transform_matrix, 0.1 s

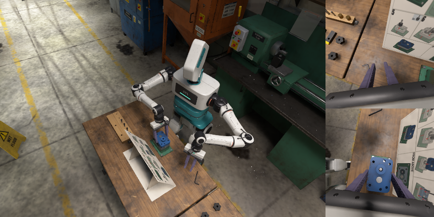R 439 48 983, 7 25 -97, 97 -22 1, 82. L 488 341 999, 33 8 -94, 22 -98 0, 32. Base. Camera 1111 630 2310, -50 -44 -75, -69 72 4
right matrix: 0.212 0.975 0.071 0.439 0.943 -0.223 0.246 0.048 0.256 0.014 -0.967 0.983; gripper: 0.082
left matrix: 0.918 0.221 0.330 0.488 0.207 -0.975 0.078 0.341 0.339 -0.003 -0.941 0.999; gripper: 0.032
base: 0.000 0.000 0.000

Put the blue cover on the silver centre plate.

right matrix: 0.211 0.975 0.070 0.439 0.943 -0.222 0.247 0.048 0.256 0.014 -0.967 0.979; gripper: 0.072
left matrix: 0.918 0.221 0.330 0.488 0.207 -0.975 0.078 0.341 0.340 -0.003 -0.941 0.999
